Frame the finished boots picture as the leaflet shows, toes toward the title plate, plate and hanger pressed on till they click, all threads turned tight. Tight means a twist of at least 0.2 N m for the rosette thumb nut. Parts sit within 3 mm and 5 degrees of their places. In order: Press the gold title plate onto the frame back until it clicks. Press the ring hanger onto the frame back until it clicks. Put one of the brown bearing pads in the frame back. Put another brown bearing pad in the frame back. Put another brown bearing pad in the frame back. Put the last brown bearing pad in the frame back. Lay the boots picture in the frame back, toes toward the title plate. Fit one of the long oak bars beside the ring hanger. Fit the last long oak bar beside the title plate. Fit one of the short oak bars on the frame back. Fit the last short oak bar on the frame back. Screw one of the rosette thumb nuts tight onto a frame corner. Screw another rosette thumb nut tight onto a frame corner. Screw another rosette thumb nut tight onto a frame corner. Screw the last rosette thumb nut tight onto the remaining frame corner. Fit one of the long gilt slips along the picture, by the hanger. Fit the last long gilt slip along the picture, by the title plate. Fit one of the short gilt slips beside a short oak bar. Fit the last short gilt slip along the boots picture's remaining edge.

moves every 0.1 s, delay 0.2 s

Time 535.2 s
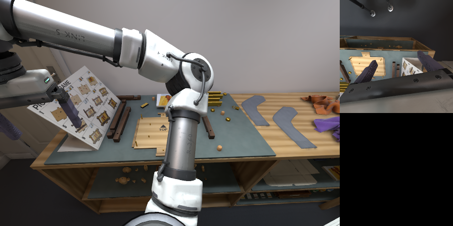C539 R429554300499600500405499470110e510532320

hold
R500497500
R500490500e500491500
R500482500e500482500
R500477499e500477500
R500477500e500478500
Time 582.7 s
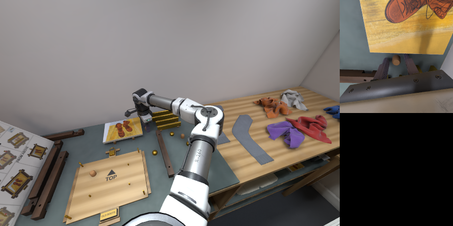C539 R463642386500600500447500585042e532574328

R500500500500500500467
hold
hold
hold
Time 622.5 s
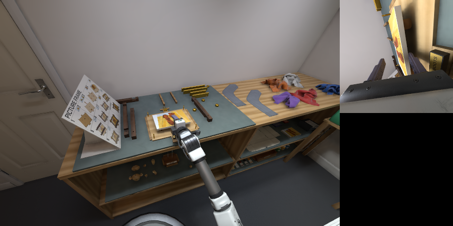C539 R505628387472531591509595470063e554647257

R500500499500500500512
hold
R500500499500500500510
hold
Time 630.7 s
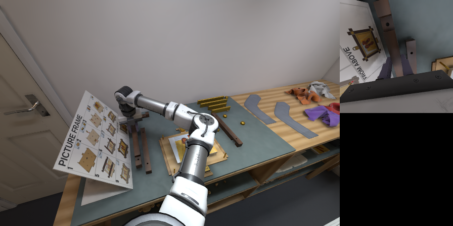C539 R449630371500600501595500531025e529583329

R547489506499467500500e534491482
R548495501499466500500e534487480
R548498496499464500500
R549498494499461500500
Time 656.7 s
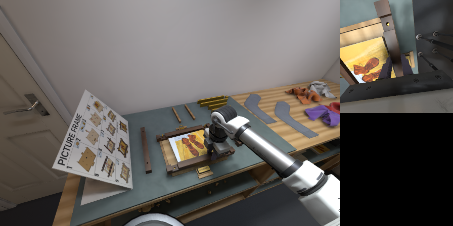C539 R546628330503600501529500404025e584577249

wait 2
R500500500
R500501500
R500502500
hold
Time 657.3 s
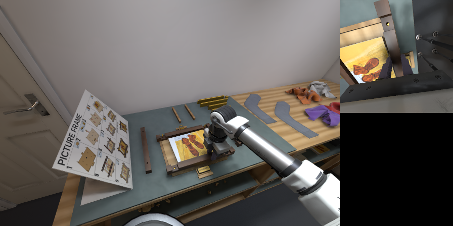C539 R546628330503600500529499404025e584576250

R500501500
R500501500501501499500
hold
R501502500
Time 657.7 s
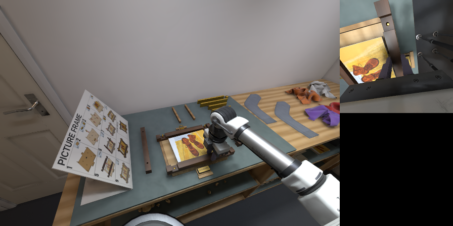C539 R546629330503600500530499404025e584577250

R501502501500500499500
R500502501500499499500
R500501500
R499501500
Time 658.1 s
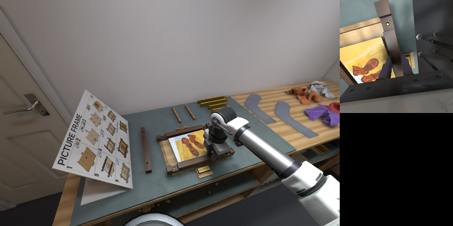C539 R546629330503600500529499404025e584577249

R499501500500501499500
R500501500
R501501500
R502501501
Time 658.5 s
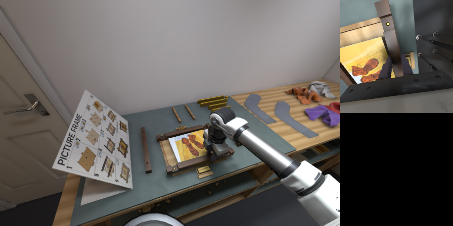C539 R546630330504600500529499404025e584577250

R501501501501500500500
R500500501501499500500
R500500500
R500500500
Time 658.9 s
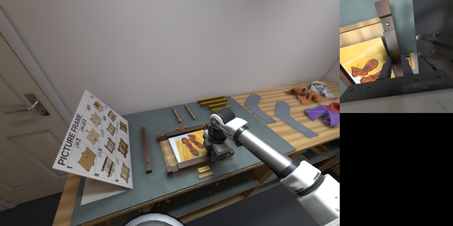C539 R546630330504600500529499404025e584577250

R500500500500500500500
hold
R500500500
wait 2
R500501500
R500503500500500499500
R500505500
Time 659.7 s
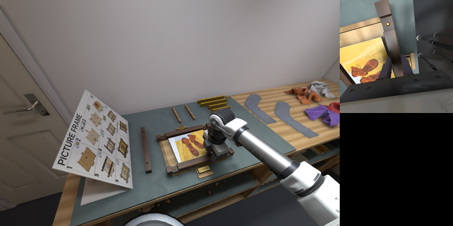C539 R546631330504600501530499404025e584577249

R500505500
R500505500
R500504500
R500504500
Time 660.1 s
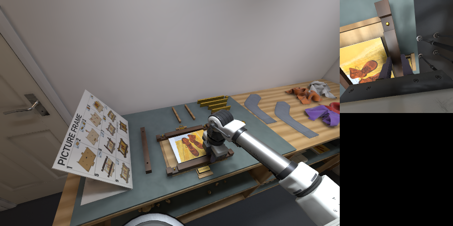C539 R546633330505600501530499404025e584578250

R500504500
R501505500
R501505500
R500504500
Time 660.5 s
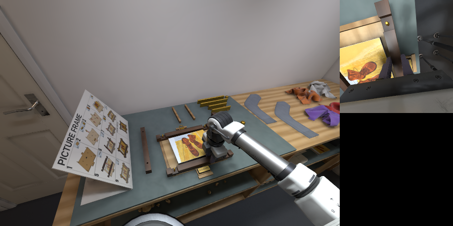C539 R546635330505600501530499404025e584579250

hold
R500500500
hold
hold
hold
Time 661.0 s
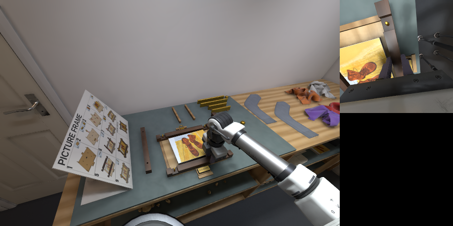C539 R546635330505600501530500404025e584579249

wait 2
R501500499500500500510
R501500499500500500504
hold
R501500499
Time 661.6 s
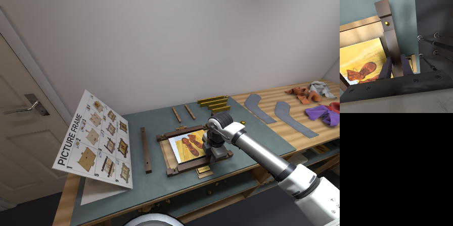C539 R546635330505600501530499404025e584579249

hold
hold
hold
hold
hold
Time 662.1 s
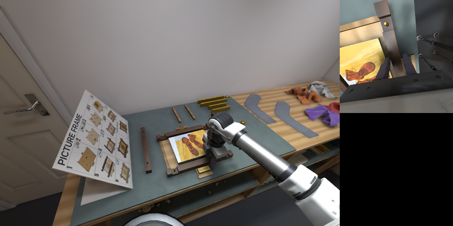C539 R546635330505600501530499405035e584579249

hold
hold
R500494501
R502489505500499500509
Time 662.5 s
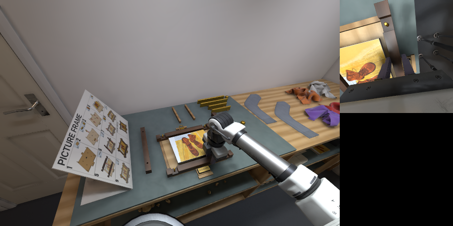C539 R546635330505600501530499404029e584579249

R508488514500494500500
R515491525500486500500
R521495535500474501500
R524497541499465501500
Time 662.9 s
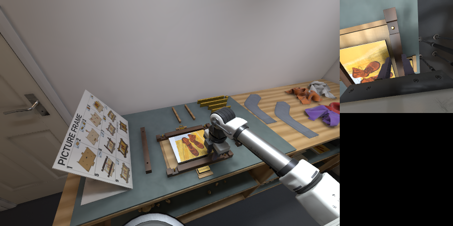C539 R548631334505600501535499406029e584577251

R526497545499463501500
R527498547500463501500
R528498548500464501500
R528499548499464500500
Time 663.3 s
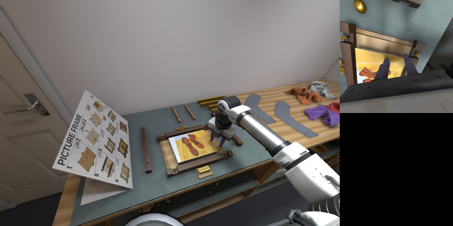C539 R558629351502600502574499433038e583577262

R528498548499465500500
R529498548500465500500
R529498548500464500500
R528499547499465500500
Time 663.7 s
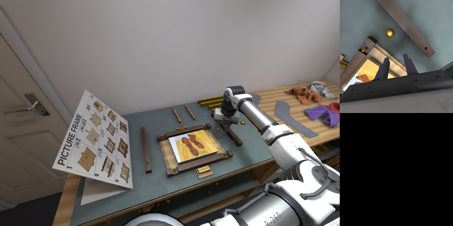C539 R570628371500600501598500478038e578576278

R523499539499471499500
R517499528500479499500
R509498515501489499500
hold
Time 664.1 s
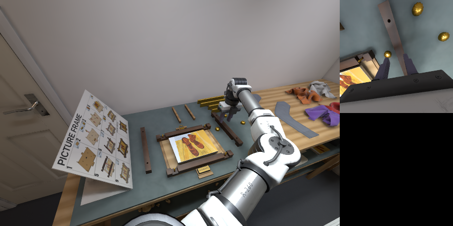C540 R579628387499600499598501520038e567576298

R501500501
hold
hold
hold
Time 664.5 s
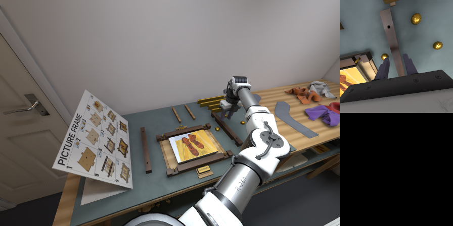C539 R582627391500600500596500529038e564575302

R500505500
R499511500
R499518499
R499520499
R499517500500499501500
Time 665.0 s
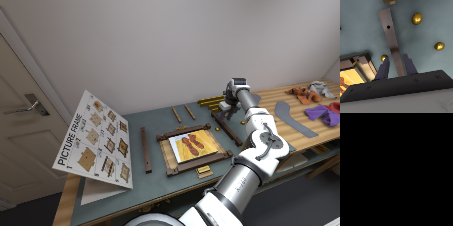C539 R582630391500600500596499529038e564576302

R499512500
R500506500500500500500
hold
hold
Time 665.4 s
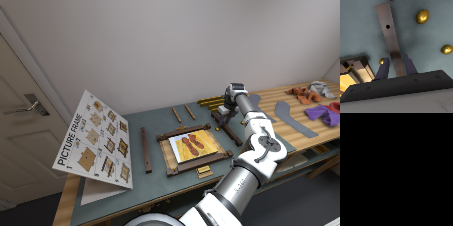C539 R581637391500600500595500530038e565580302

R500499500500500500462
hold
R500500500
hold
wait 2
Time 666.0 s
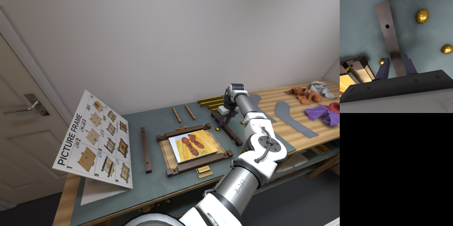C539 R581637391500600500596500529030e565580302

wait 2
R500492500
R498482499
R493471494
R487466487
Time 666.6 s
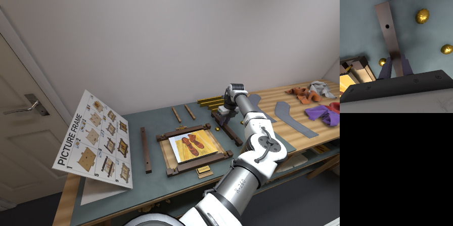C539 R581637391500600500596500529025e565580302

R477470477
R467478469e520493468
R460489463
R458496461
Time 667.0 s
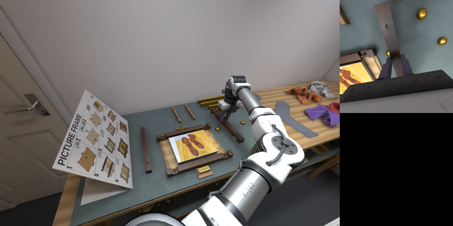C539 R576624386501600501596499529025e569573296

R460501462
R464503466
R475507477
R486509488
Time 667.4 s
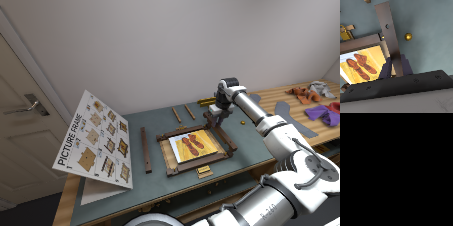C539 R559621370501600501596499529025e576573282

R495508496
R498503499
hold
hold
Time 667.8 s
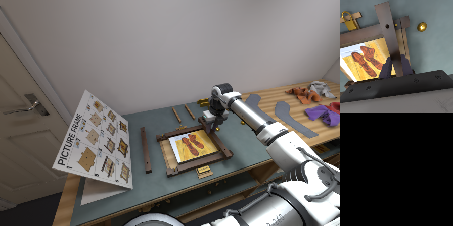C539 R552624364500600500596500529025e578575277

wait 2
R502501500
R504503501
R505504501
R505503502500500499500
